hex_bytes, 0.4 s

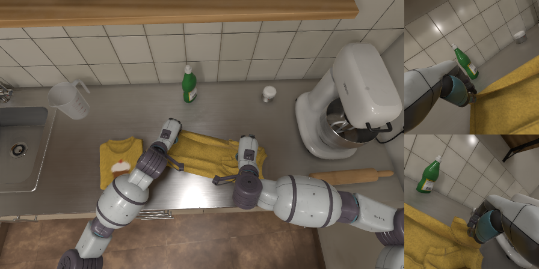R 167 840 319, 12 90 42, 23 -44 87, 0, tips 22 52 151, 29 70 154, 6 65 152. L -109 892 412, 9 90 42, -19 43 -88, 0, tips 21 -49 154, 30 -66 156, 6 -62 155. Camera 941, 0 91 41, 100 0 0

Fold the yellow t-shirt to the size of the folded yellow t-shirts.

7F568A8787978037FDFFF80080080080080080080080080080186D8278717FD801FFF800800800800800800800800800
